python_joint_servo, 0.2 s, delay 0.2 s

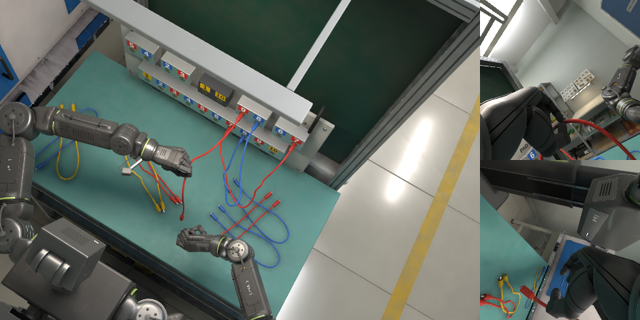R joints 85 83 -96 128 -31 53 28, 361 -155 182, 47 72 -51, -83 56 1, 14, tips 14 21 91, 14 58 91, 5 37 62, -8 34 55, -18 33 50. L joints 101 37 -88 111 129 -12 -27, 452 -95 363, 10 -72 -68, -14 67 -73, 0, tips 15 -29 91, 16 -44 92, 5 -38 53, -9 -36 47, -18 -35 43. Torso joints 657. Base. Camera 18 -312 1710, 38 8 -92, 49 -86 13
right.servo_j([1.485, 1.452, -1.675, 2.227, -0.533, 0.917, 0.483])
right.gripper.move(0.014)
right.move_thumb(0.014, 0.021, 0.091)
right.move_index(0.014, 0.058, 0.091)
right.move_middle(0.005, 0.037, 0.062)
right.move_ring(-0.008, 0.034, 0.055)
right.move_little(-0.018, 0.033, 0.050)
left.servo_j([1.755, 0.648, -1.541, 1.945, 2.257, -0.206, -0.465])
left.gripper.move(0.000)
left.move_thumb(0.015, -0.029, 0.091)
left.move_index(0.016, -0.044, 0.092)
left.move_middle(0.005, -0.038, 0.053)
left.move_ring(-0.009, -0.036, 0.047)
left.move_little(-0.018, -0.035, 0.043)
torso.move(0.657)
base.move(0.000, 0.000, 0.000)

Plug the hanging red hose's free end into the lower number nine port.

right.servo_j([1.486, 1.451, -1.675, 2.226, -0.535, 0.919, 0.484])
right.move_index(0.014, 0.057, 0.091)
left.servo_j([1.758, 0.647, -1.543, 1.946, 2.257, -0.206, -0.463])
left.move_thumb(0.016, -0.038, 0.087)
left.move_index(0.018, -0.036, 0.087)
